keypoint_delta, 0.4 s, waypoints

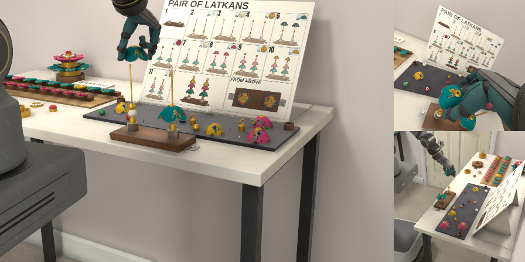R -121 169 1013, -27 95 18, 75 9 65, 39, tips 13 1 104, 13 69 106, 5 36 60. Camera 344, 0 31 95, 100 0 0

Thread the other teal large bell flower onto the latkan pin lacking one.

R488522495504501505499500497t500502500i500499500m500500500
